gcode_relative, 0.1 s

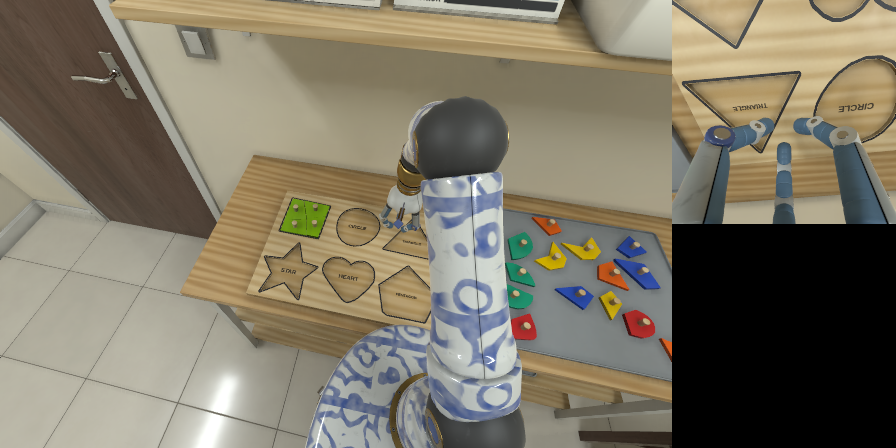R 525 89 830, -1 0 -100, 61 79 0, 27, tips 0 -22 147, 18 11 147, -19 11 147. Base. Camera 11 165 1527, 56 11 -82, 20 -98 0

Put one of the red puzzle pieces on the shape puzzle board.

G91 G1 X-1.4 Y-27.2 Z0.4 A0.3 B-0.2 C-4.8 S27.3
